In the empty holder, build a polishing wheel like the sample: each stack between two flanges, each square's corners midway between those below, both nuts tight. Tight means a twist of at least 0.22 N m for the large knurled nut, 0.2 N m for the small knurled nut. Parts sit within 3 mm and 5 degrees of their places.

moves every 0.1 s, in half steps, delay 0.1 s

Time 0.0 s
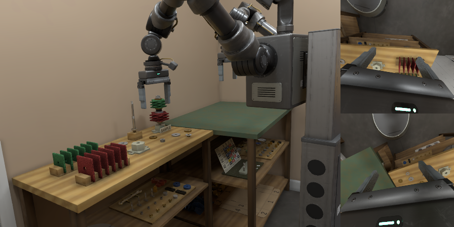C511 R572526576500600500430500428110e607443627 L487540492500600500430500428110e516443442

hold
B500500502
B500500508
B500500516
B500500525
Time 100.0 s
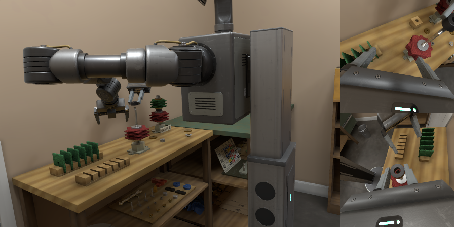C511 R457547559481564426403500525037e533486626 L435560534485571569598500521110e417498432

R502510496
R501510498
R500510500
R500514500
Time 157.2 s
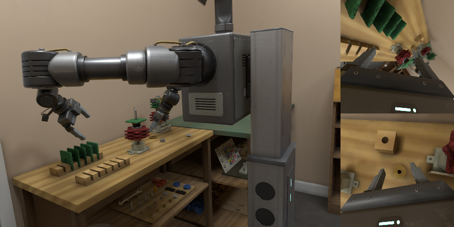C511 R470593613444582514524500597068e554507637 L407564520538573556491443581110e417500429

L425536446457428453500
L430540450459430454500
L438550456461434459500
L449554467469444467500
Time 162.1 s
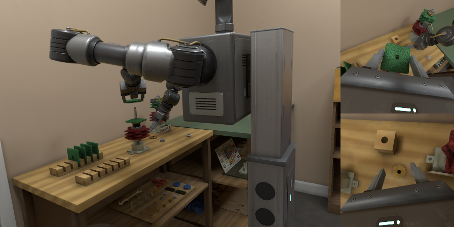C511 R470593613444582514524500597068e554507637 L457544560485562577598500520072e422485464

L499512502e498514504
L501506503e498512504
hold
L500502500
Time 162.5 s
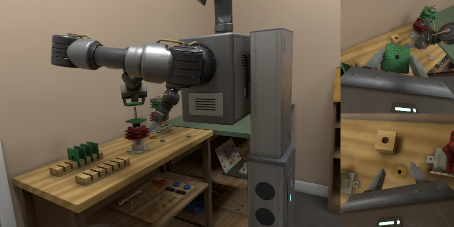C511 R470593613444582514524500597068e554507637 L456546560485562577598500519072e422487465

hold
hold
L501504503
L501510507
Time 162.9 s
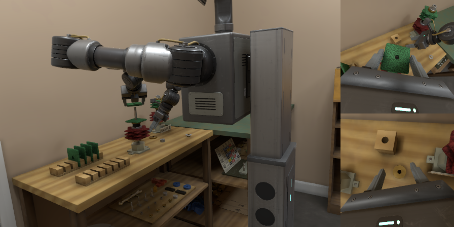C511 R470593613444582514524500597068e554507637 L456546560485562577598500519072e422488465

L501514507
L501512503
L500512500
L501512498
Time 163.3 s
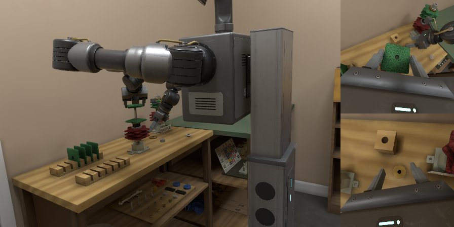C511 R470593613444582514524500597068e554507637 L457549562485562577598500519072e422491466

L501518498
L500524500
L500536500
L500544500
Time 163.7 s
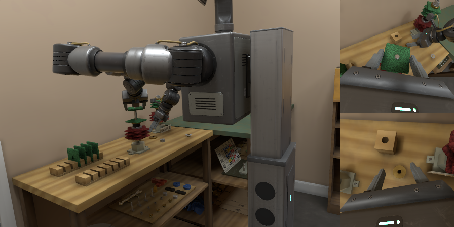C511 R470593613444582514524500597068e554507637 L457553562485562577598500519072e421497466

L500542500
L500534500
L501522498
L501514498500500500538
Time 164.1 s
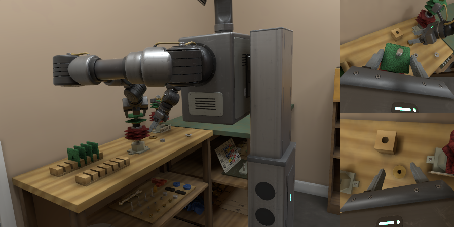C511 R470593613444582514524500597068e554507637 L457561562485562577598500519072e421504465

L500508500
L500504500
hold
L500500500
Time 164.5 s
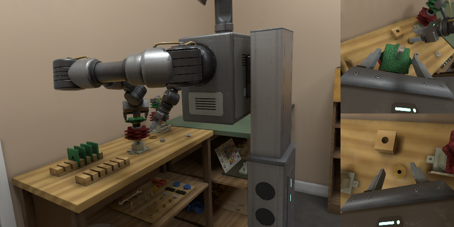C511 R470593613444582514524500597068e554507637 L457564561485562577598500519093e421506465

hold
hold
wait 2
L501484494
L497468486500498496500e497460492
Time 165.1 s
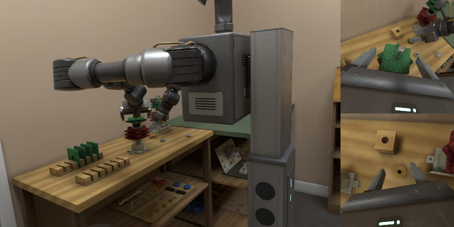C511 R470593613444582514524500597068e554507637 L457564561485562577598500519110e421506465

L483448469500488476500
L467438451500476454500
L446450438499464436500
L429472432496456424500
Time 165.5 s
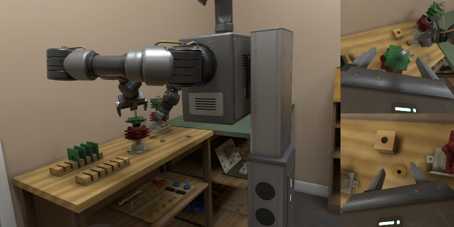C511 R470593613444582514524500597068e554507637 L453554555489564576594482528110e419496456

L416492433493452421500
L411504433488450421500e499506397
L412516436485450424500
L413522439483448427500
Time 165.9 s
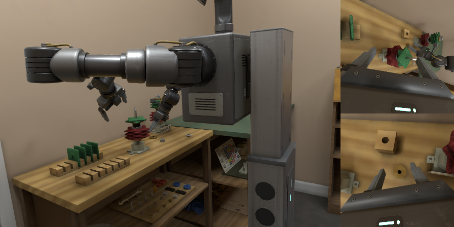C511 R470593613444582514524500597068e554507637 L433551539504571570547437561110e417497428

L411532440479446428500
L408536441476446429500
L412544442474446430500
L414548446470444433500
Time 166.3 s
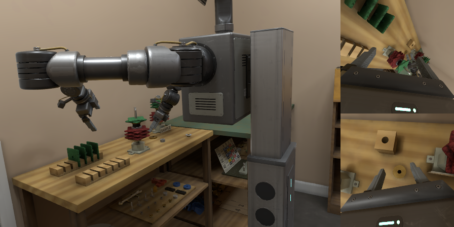C511 R470593613444582514524500597068e554507637 L414558525517576563483439578110e418502421

L417554449468442434500
L421558455466444437500
L432568462466448446500
L444570474471458457500
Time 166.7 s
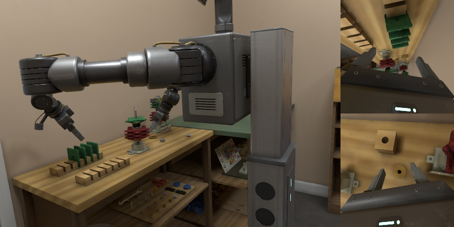C511 R470593613444582514524500597068e554507637 L396570515531578555430480568110e417506432

L468560488481474474500
L488546502491490492500
L500528504
L503516503
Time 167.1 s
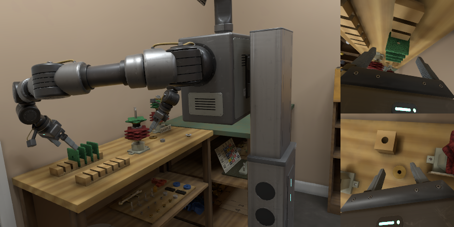C511 R470593613444582514524500597068e554507637 L391582513536578551418501557110e417510442

hold
hold
hold
hold
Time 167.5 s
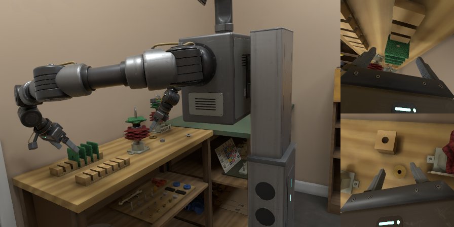C511 R470593613444582514524500597068e554507637 L391583513535579551418500557110e417511442

L506526507
L510552513
L509554515
L504536511
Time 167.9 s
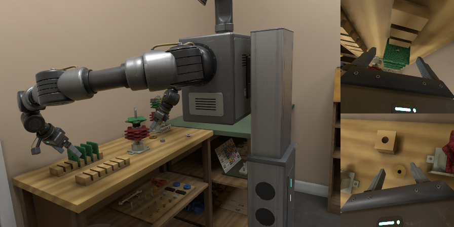C511 R470593613444582514524500597068e554507637 L392590515535579551418500557110e417514443

L504522506
L503512503500500500461
L504508502
L502506501
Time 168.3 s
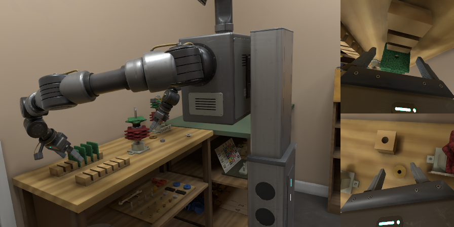C511 R470593613444582514524500597068e554507637 L393594516535579551418500557110e418518446

hold
hold
hold
hold
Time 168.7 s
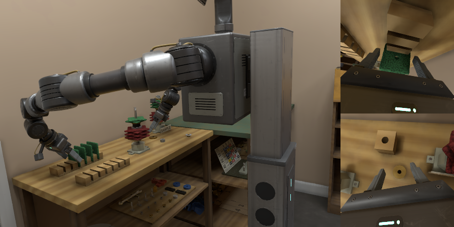C511 R470593613444582514524500597068e554507637 L393595516535579551418500557083e418518446

hold
hold
hold
hold
L500484500
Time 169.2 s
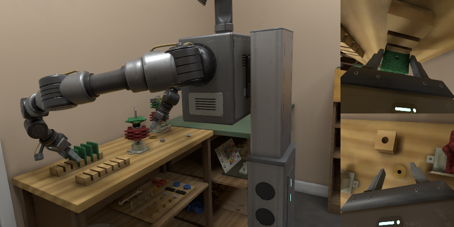C511 R470593613444582514524500597068e554507637 L393595516535579551418500557071e418518446

L500462500
L502428501501502503500e491452475
L507400503506510507500
L519390511519536521500
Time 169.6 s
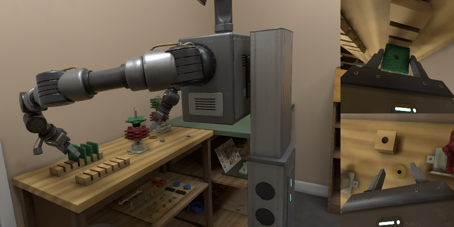C511 R470593613444582514524500597068e554507637 L393587516535579551418499557071e417513443

L532396522533560536500
L543412532540572543500
L552424536543576547500
L560432539544576549500
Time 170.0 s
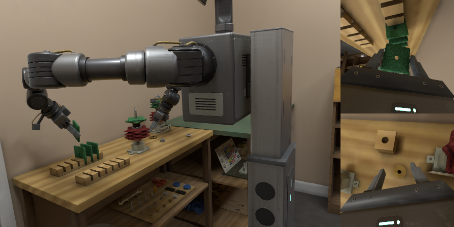C511 R470593613444582514524500597068e554507637 L401563522537576554456463582071e417498435

L564436543546574550500
L567444546546572550500
L571448548545572552500
L573454549545570552500
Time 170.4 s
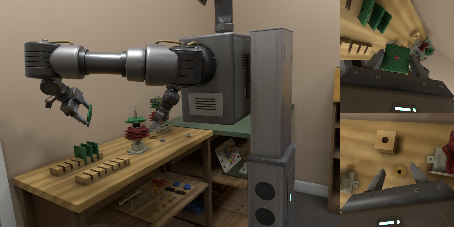C511 R470593613444582514524500597068e554507637 L413551530539572557515434574071e417494434

L574458551547568553500
L576464552549568554500e504476517
L577470553548568555500
L577476553547566557500
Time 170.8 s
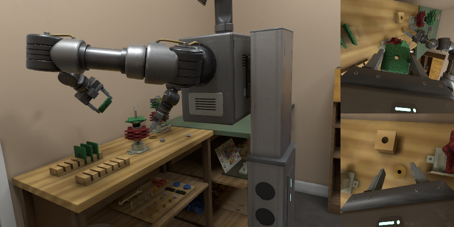C511 R470593613444582514524500597068e554507637 L431541543541568561576437518071e418487438

L577484553548564555500
L576494552550564556500
L575504549548560555500
L561520541535542541500
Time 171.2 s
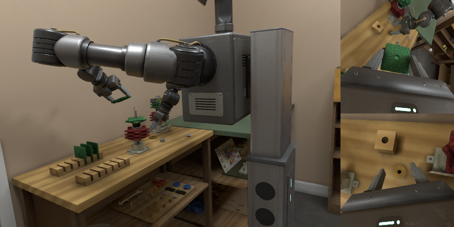C511 R470593613444582514524500597068e554507637 L446539553543564564590473467071e418486445

L546532531520524524500
L525532517510512511500
L512524507
L504514502
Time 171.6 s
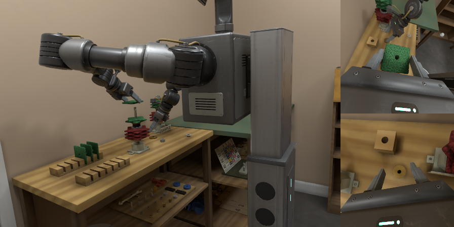C511 R470593613444582514524500597068e554507637 L456544560544562565583500444071e419489452

L502508501
hold
hold
hold
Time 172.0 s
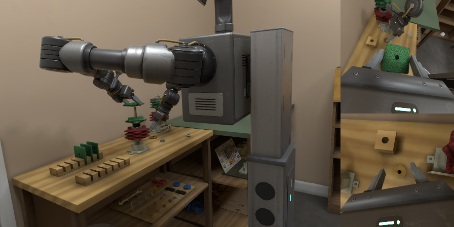C511 R470593613444582514524500597068e554507637 L457546561544561566583500444071e419490453

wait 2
L506504502
L508510506500498500500
L507512503
L502510501
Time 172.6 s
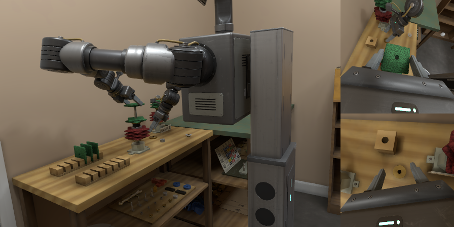C511 R470593613444582514524500597068e554507637 L458547561543562566583500445071e419491454

L501510498
L501512498
L500518500
L500524500
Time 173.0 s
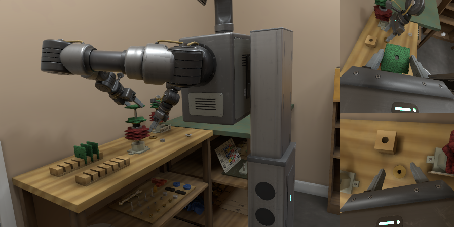C511 R470593613444582514524500597068e554507637 L458550561543561566583500445071e419493454

L500532500e498514504
L500538500
L500534500
L500530500
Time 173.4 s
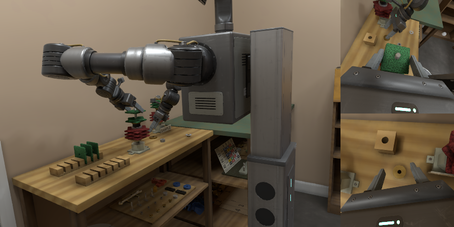C511 R470593613444582514524500597068e554507637 L458556561543561566583500445071e418496455

L500520500
L500510500500500500539
L501506498
L501504498
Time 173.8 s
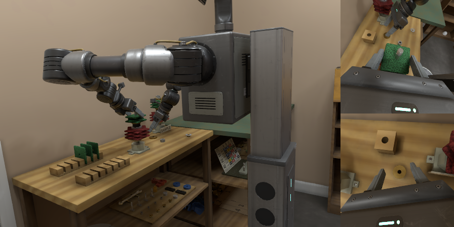C511 R470593613444582514524500597068e554507637 L458561561543562566583500445072e418499456

hold
hold
L500500500
hold
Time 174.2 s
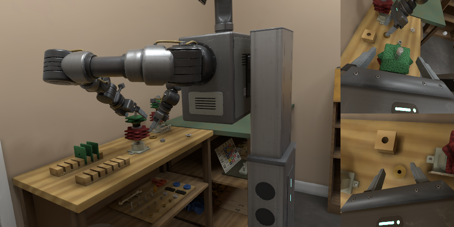C511 R470593613444582514524500597068e554507637 L458562561543562566583500445110e418500455

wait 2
L495486496
L490472489496496494500
L470466474483478478500
L450468459471462461500
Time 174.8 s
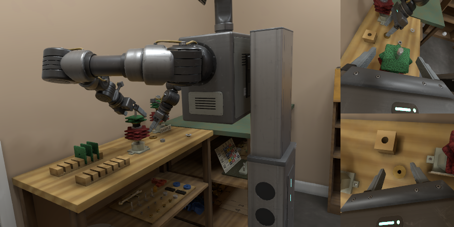C511 R470593613444582514524500597068e554507637 L456558560544562566585495448110e418497452

L438480452463450449500
L434492450457444442500
L432502451455440442500e496504453
L429508452454438441500e497502457
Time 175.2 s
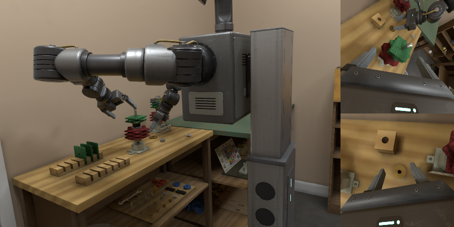C511 R470593613444582514524500597068e554507637 L445554550543563564589457483110e417497443

L431512453455438442500
L431516453455438442500
L431520453455438442500
L431522453457438442500
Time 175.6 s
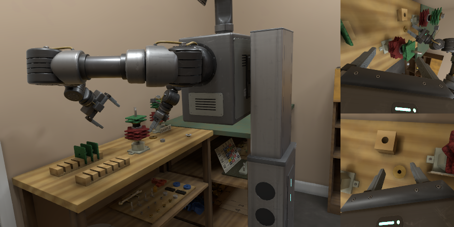C511 R470593613444582514524500597068e554507637 L427557539542566562550426545110e417500433

L430526455457436442500
L432528456456436444500
L434532456456436444500
L435536459456436446500
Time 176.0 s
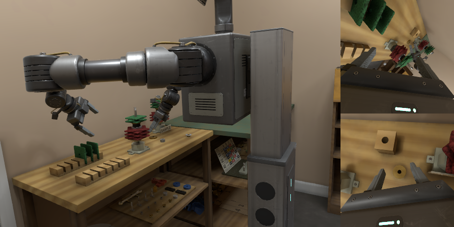C511 R470593613444582514524500597068e554507637 L412563528541567561487438577110e417505431

L438540462456436446500
L441544466458436447500
L449554472462440451500
L461558479467450460500
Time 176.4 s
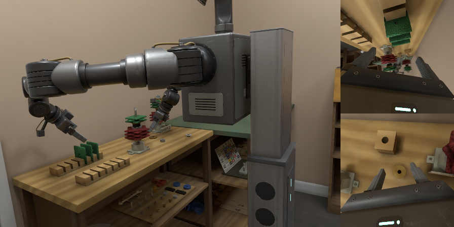C511 R470593613444582514524500597068e554507637 L399572520541570559432480570110e417510436

L480552491480470476500
L494538504491486492500
L501524507498496499500
L503512503
